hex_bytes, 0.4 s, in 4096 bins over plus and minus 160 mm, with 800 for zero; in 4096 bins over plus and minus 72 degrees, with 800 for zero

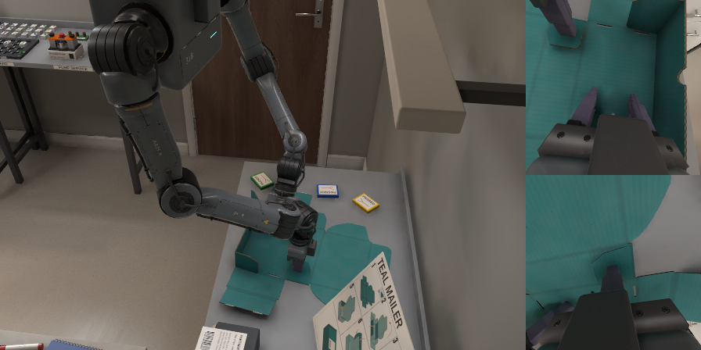R 108 1146 947, 0 100 0, -30 0 -95, 0. L 48 1148 1089, -19 81 -55, -94 0 33, 56. Base. Camera 1169, 0 64 77, 100 0 0

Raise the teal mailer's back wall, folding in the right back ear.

9BB8A3615800800800FFF800800800800800800661800800800
